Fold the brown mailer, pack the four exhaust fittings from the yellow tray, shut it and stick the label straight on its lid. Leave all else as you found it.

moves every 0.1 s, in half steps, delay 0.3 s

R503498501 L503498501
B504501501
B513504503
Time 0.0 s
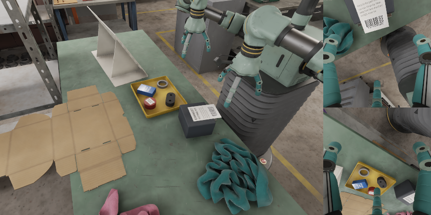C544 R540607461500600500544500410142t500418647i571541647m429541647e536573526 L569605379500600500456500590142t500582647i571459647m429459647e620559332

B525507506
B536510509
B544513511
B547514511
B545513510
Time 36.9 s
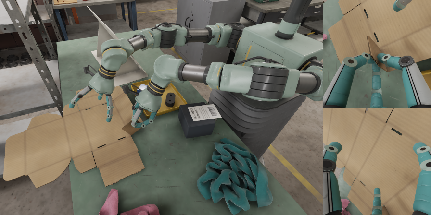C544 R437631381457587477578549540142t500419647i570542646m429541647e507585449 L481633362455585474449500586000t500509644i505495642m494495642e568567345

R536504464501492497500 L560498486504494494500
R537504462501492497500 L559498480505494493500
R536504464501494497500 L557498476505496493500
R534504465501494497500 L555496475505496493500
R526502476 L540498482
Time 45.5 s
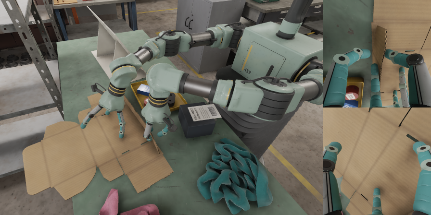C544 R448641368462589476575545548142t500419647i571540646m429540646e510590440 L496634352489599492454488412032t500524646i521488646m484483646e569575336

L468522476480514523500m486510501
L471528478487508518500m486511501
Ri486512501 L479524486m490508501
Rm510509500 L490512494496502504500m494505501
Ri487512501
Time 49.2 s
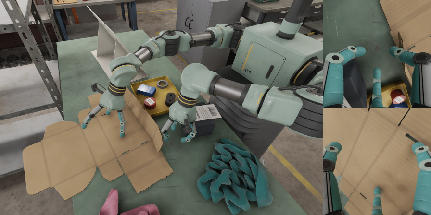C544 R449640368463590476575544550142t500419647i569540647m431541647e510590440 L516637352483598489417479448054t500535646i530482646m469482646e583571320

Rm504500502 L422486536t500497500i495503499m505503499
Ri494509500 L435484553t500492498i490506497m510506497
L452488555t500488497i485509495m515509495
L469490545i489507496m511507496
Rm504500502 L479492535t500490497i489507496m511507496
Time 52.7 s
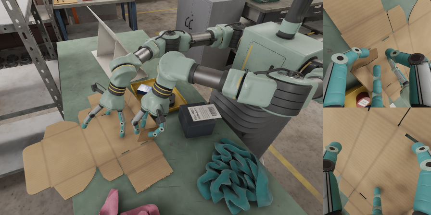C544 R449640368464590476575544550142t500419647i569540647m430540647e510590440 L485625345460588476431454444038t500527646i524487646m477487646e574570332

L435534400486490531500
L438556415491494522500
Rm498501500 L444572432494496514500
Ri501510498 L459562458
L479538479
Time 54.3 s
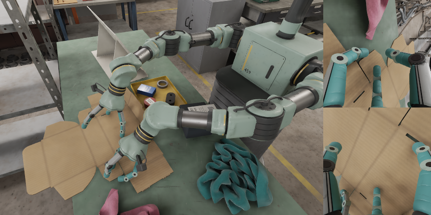C544 R449641368463590476575544550142t500419647i570540647m430540647e510590440 L465643319442571460451430448039t500528646i524486647m476486647e568592335

L499486503536500522500
L500480500536502522500i495497499
L499472503531502518500i493497499
Ri501510498 L498464505522502513500i491498499
L495456512i489498498
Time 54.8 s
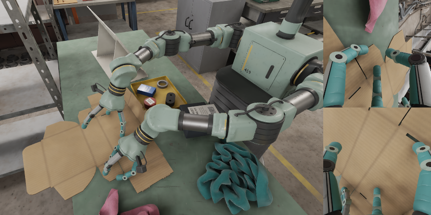C544 R449641368463590476575544550142t500419647i570541646m430540646e510590440 L464642321436570468457433439042t500528646i530489647m476486647e571593330

L490452521i488498498
L487454524i487498497
L500468504i486498497
L514490479i486497498
Rm498503499 L522522464i489495499
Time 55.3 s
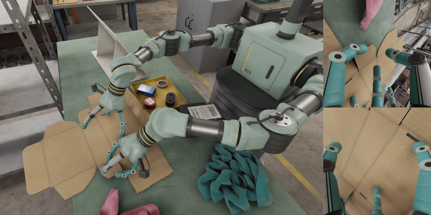C544 R449640368463590476575544550142t500419647i570541647m430540647e510590440 L464634321430568478462439430043t500528646i531488647m476486647e574591325

L521542465500500500500i498497500
Ri501510497 L513540478i505500501
L505524493i507501502
hold
Ri501510497 Li503500501
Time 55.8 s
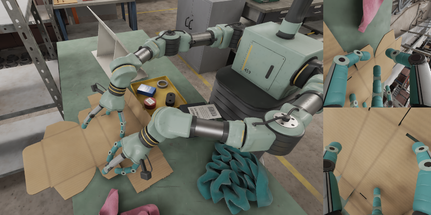C544 R449640368463590476575544550142t500419647i570540647m430540646e510590440 L466636318430568479462439430036t500528646i517485645m476486647e577593321

Rm499502500
L500500500
Ri501510497
L500504500
L498516501496500497500
Rm499503500 L496528502490500494500
L493528508488500493500
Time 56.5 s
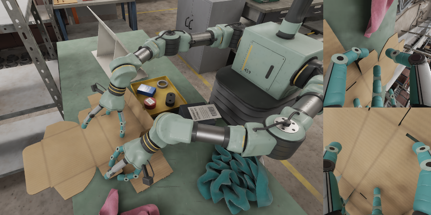C544 R449641368463590476575544549142t500419647i570540646m430540647e510590440 L467638317430568479462439430039t500528646i524486647m476486647e578594321

L491520513488500493500
Rm499503499 L487510520
L485504523
L486502525500500500500
L484494526503500501500i501499500
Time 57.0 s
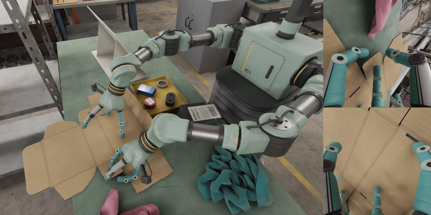C544 R449640368464590476575544549142t500419647i570540646m430540647e510590440 L465642319432569474459436435039t500528646i524487647m476486647e575595325

Rm499503499 L484472526506500504500
L481448529509500505500i500498500
Rm499503498 L477434538510500506500
L470438548511500508500i499499500
Ri501510498 L464456558512500507500
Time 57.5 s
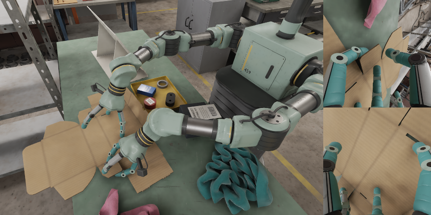C544 R449641368464590476575544549142t500419647i570541646m430540647e510590440 L462639324432569476460437433040t500528646i525486647m476486647e572594328

L459474565515500508500i497500499
L460498567516500510500
Rm499503500 L460520564519500511500
L467544554517500512500i497500499
L473556545517500512500
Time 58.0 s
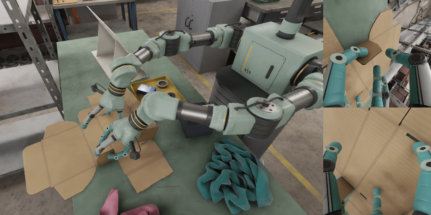C544 R449641368463590476575544550142t500419647i570541646m430541646e510590440 L456630334428567481463441428041t500528646i526485647m476486647e568591334

Ri501510498 L483548529
L493524512
L504482494i499499501
L513450480
Ri501510497 L513448480i500499501
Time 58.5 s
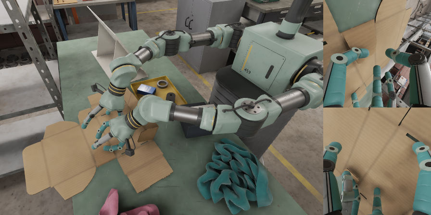C544 R449640368463590476575544550142t500419647i570541647m430541646e510590440 L450638344424564488467446422039t500528646i523486646m476486647e564599341

L509468487i501500501
Rm499502500 Li502500500
hold
Ri501510497
Li501500500
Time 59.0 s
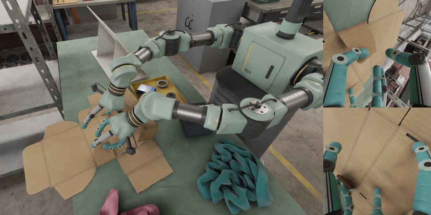C544 R449640368463590476575544549142t500419647i570540647m430541646e510590440 L452631341424563489467447422039t500528646i523486647m476486647e566595338

R500532500
R503520501
R504510500i501510497
R504498500
R508474503 Li501499500
R511444504
R507408514t500508500i492492501m507496500
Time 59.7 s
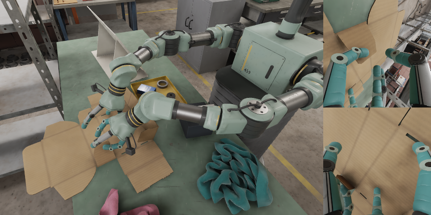C544 R449640368463590476575544549142t500419647i570541647m430540647e510590441 L451632341424564489467447422039t500528646i524486646m476486647e566595338

R495384529t500512500i490486502m510493500
R486380549t500511500i490486502m509493500 L512476507t500509500i508495500m493496499
R485384565501502497500t500508499i490490500m509494499 L521440516t500517500i518489500m485492500
R506414580502502495500t500505500i489492501m509494500 L537424539t500524500i524485499m479488500
R537458593505500491500t500504500i489494500m510494500 L556442568499502498500t500525500i522487500m477487500
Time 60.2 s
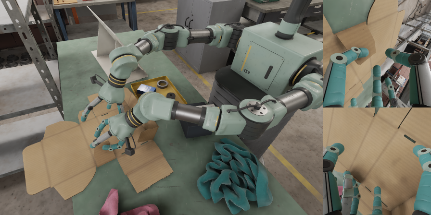C544 R449629370462589476575545548134t500426647i564541646m436538647e509583444 L451632341424564489467447422040t500528646i525486646m476486647e567594337

R563502605507500488500t500505500i489494500m510494500 L564480584493512490500
R577528609511500486500t500507500i490494500m510494500 L556512582482524478500i506497500
R580538608510500484500t500508500i490494500m510494500 L537526566472536467500
R581540605510500484500t500509500i490494500m510494500 L523532551465542461500
R581540605510500484500t500509500i490494500m510494500 L515532539464546460500
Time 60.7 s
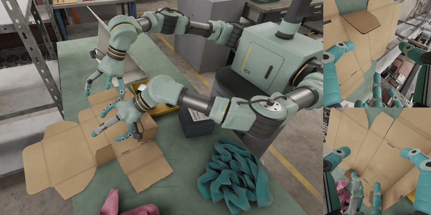C544 R453615388466591478577541549100t500437647i547528646m451528647e506573465 L460622351425565490464446424102t500559647i552470647m450471647e570585332

R584540606510500484500t500509500i490494500m511494500e501526600 L512532534463546458500
R584540606510500484500t500508500i496497500m505498500 L511530530464546460500
R584540606510500484500t500511500i496497500m505498500 L511530530464546460500
R568532587509500487500t500512500m503498500 L511526526470540466500
R545520554506500490500t500502499i496498499m504497499
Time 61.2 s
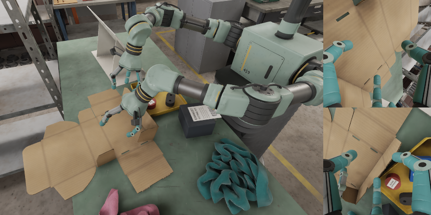C544 R469624410475596484581529551069t500451647i533519647m466520647e506577488 L464630361442581492430446454104t500560647i552470647m448470647e564581344

Rt500509498i486492496m514491496
Rt500503499i497499499m503498499 L505500497
Rt500512498i490495497m510494497
Rt500501501i507504502m493504502 L504500500500500500500
Rt500499501 L505498502
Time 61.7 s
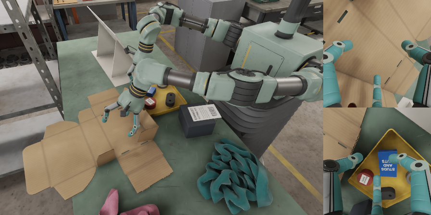C544 R479629424482598488583522552053t500461646i528516646m472516646e507579498 L465634365456589489414454478104t500560647i552470647m448470647e560581354

hold
hold
L505496497500500500500
R501498497
hold
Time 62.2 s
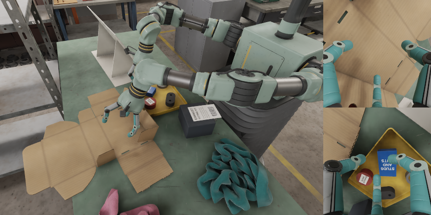C544 R479629424483598489583521552053t500465646i530517646m470517647e507579498 L465634365456589489414454478104t500560647i552470647m448470647e560581354

hold
hold
L504522500
R502498499502500499500 L505548502
R496510496505500493500 L505564502
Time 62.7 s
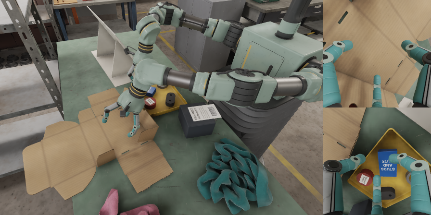C544 R479629424483598489583521552054t500465646i530517646m470517647e507579498 L465634365456589489414455478104t500560647i552470647m448470647e560581355

R487522491510500484500 L504560500
R480534487513500478500 L504540500
R472536485515500477500
R451530482 Li500496501m500496501
R431520478504500494500
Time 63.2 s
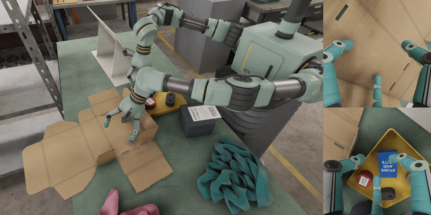C544 R478632423488599492584515553054t500465646i530517646m470517647e507579496 L465642365456589489414454478103t500560647i552472646m448472646e560586354

R428518467494500510500 Li501494501m500494501
R439522454488500521500 Li501493501m500493501
R468520435484500526500 Li501492502m500492502
R496512424486500525500m501500500 Li501491502
R517500422t500504500i495497499m506497499 Lm499491502
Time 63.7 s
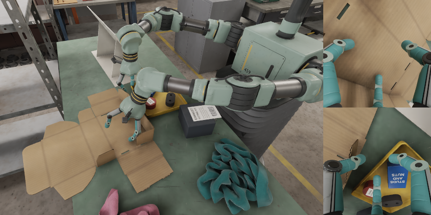C544 R466637418492600494584510553053t500466646i530517646m470517647e504582483 L466642365456589489413455478102t500560647i552474646m447475646e560586355

R528494430t500509497i488493496m512493496 Li500490501m499490501
R527490446t500517495i479488492m520488492 Li500489501m499489501
R523492462t500517494i479488491m521488491 Lm499488500
R520492472t500516494i481489490m519489490 Li500488500m499488500
R518492478t500513495i487493494m514491493 Lm499487500
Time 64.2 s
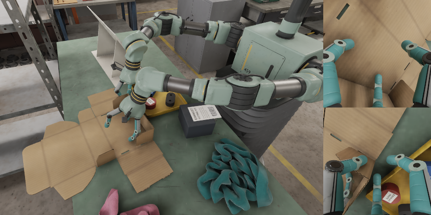C544 R468638404481597488583522552031t500475644i520511643m481511643e504584476 L466642365456589489413455478102t500560647i552473647m448473647e560586355

R517490480t500507498i494495498m504496499 Li501488500
R514490484t500505500i496497500m503497501 Li500488500
R515492486t500504500i496498500m501498501 Li500488500m499487499
R513494487t500506499i494497498m503497499 Li500487500
R513496489t500503499i497499499m499499500 Lm499486499
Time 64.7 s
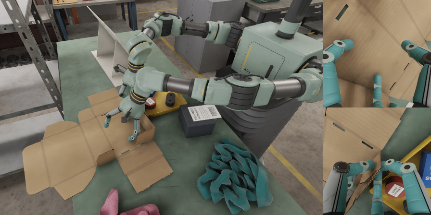C544 R471638400481597488583522552004t500486642i508504640m495504639e504583473 L465641365456589489414455478103t500560647i552472647m448472647e560586355

R511496490t500504499i498498500m500498501 Li501487499
R509496491t500501500i499499500m500499500
R509496491t500498502i509505505m493502506 Li501487499m499486499
Rt500504499i499499500m499498501
R506498495t500513494i487492492m510492493 Lm499486499
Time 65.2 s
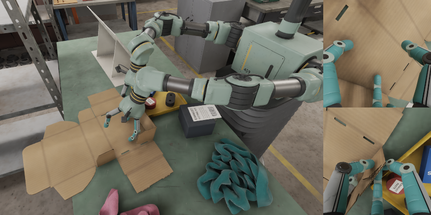C544 R473637399481597488583523552006t500486644i508505642m494505641e504583473 L465641365456589489414455478104t500560647i552471647m448471646e560586355

Rt500520489i477486484m521486482 Li501486500
Rt500515492i485490490m516489488 Li502486500m500485500
R504494500t500511495i494494497m509493494
R503490501t500507497i497497499m505495497
R504486503t500503499i499499499m502498499 Li502486499
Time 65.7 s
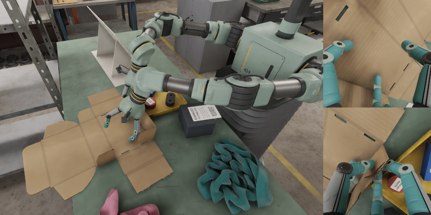C544 R473637398481597488583522552003t500487644i506505642m494505642e504582472 L465641365456589489414454478104t500560647i552470646m447470646e560586355

R504480504t500500499i499500499m500500499
R506464508t500499499i501500499m499500499 Lm500485499
R510450511t500501499i499499499m501499499
R513434513t500500499i500499499m500499499
R509428513t500497500i503501500m497501500
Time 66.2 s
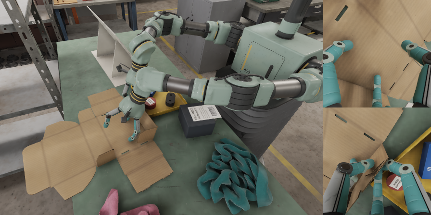C544 R474634398481597488583522552008t500485645i507507643m493507643e504581473 L465641365456589489414454478104t500560647i552470647m447470647e560586355

R470438508t500489501i512506502m487506502
R424460500500500500500t500489502i514507503m486507503
R387480493498502501500i512506503m488506503 Li503486499
R372490490494506505500t500496501i507503502m493503502 Lm500484499
R369498489487516515500i504502501m496502501
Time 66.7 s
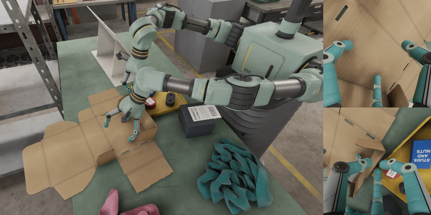C544 R473622401481597488582523552020t500478645i513509643m486509644e505574475 L465641365456589489414454478104t500560647i552470647m447470647e560586355

R371508488478528527500i503501501 Li503485499
R376516488470538535500
R380524488466542539500
R384534486466542539500
R388546482469538537500
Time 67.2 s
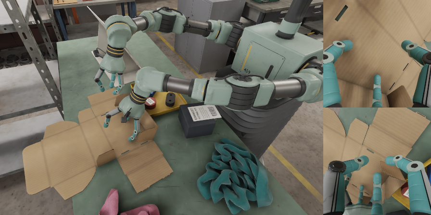C544 R445622398469593481585536538039t500472647i524514646m477514646e505577465 L465641365456589489414454478105t500560647i552470647m448470647e560586355

R403570479479528530500
R421586476490516521500
R451572482
Rm499500500
R493514495
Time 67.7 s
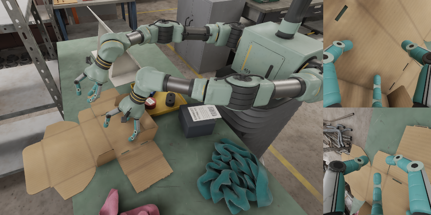C544 R424630396445580476581558511040t500472647i524514646m476514646e504587462 L465641365456589489414454478105t500560647i552470647m448470647e560586355

Lm500485498
hold
Li503486498
R505512497502500504500
R508534494504500507500
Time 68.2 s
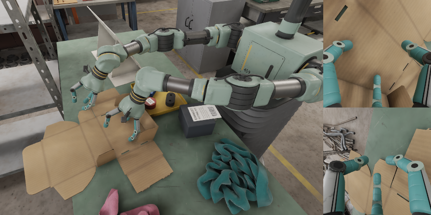C544 R419637394442578476579561509040t500472647i524514646m476514646e505594455 L465641365456589488414454478105t500560647i552470647m448470646e560586355

R512544488
R516536479 Li503486499m500484500
R518514473495500498500
R515502477487500491500
R510494488478502487500 Li503486500
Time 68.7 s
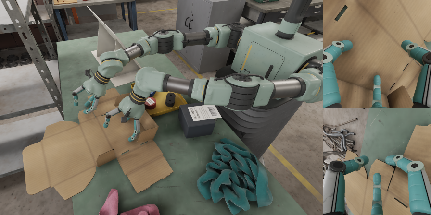C544 R419642393440577477577563510040t500472647i524514646m476514646e505596456 L465641365456589489414454478105t500560647i552470646m448470646e560586355

R504488496471500481500
R504482498468500480500i496503500
R502474499471500481500
R504466496478500487500i494503499 Lm499485499
R505458493487500491500i492503499 Lm498485499
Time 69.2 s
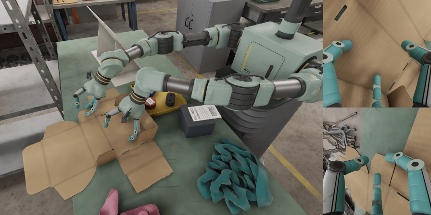C544 R421642390447578467582557501042t500472647i529511647m476514646e505598457 L465641365456589489414454478105t500560647i553469647m448470647e560586355

R511452486i491503499
R517448476
R513458482504500503500i490504498 Li502486499
R498476505512498507500i489504498
R486508525516500510500i489505498
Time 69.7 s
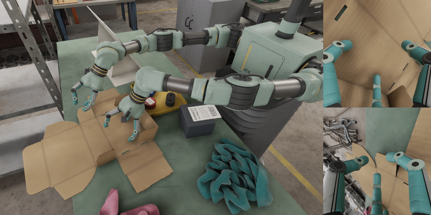C544 R421635390451577460585552496043t500472647i530511647m476514646e505596458 L465641365456589489414454478105t500560647i553469647m448470647e560586355

R479538535516500510500i492506499 Lm498485499
R483548529i501501500
R491536518i505498501 Li503486499
Ri506497501
hold
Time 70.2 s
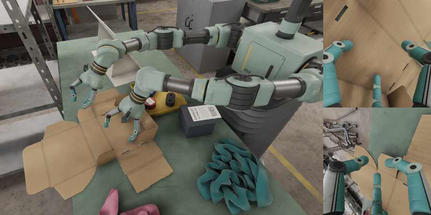C544 R419636393447578466583556501038t500472647i518517645m476514646e505595458 L465641365456589489414454478105t500560647i552470647m448470647e560586355

R504500498
hold
R504502498
R503514501
R503526501497498499500
R504528498
R507518492
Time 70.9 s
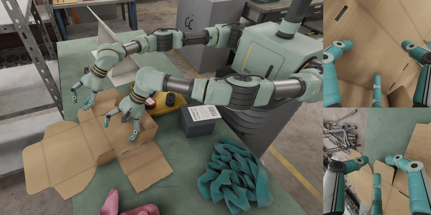C544 R419638394447578466582557501040t500472647i524514646m476514646e505596458 L465641365456589489414454478105t500560647i552470647m448470647e560586355

R512508483497500499500 Li504487499m498485498
R515502477496500497500
R518498473
R520492472496500496500
R518468473493496495500
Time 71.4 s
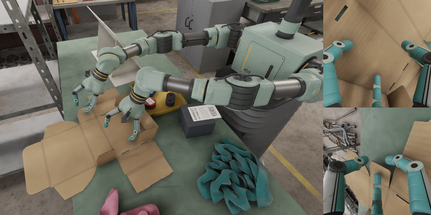C544 R420642393447577465583556500040t500472647i524513646m476514646e505599459 L465641365456589489414454478105t500560647i552470647m448470647e560586355

R520444472490492494500i500501500
R524432463488484495500
R531436451488480495500 Lm498485499
R538454441486478494500i499500500
R542472432483480493500
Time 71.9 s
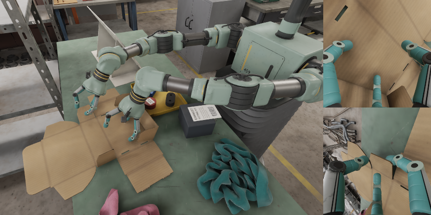C544 R423639388450578461584554500040t500472647i525514646m476514646e505597457 L465641365456589488414454478105t500560647i552470647m448470646e560586355

R542498432479484490500
R541520435479490488500i497499500
R537542444481494489500
R531556454484498490500 Lm498485500
R521544470
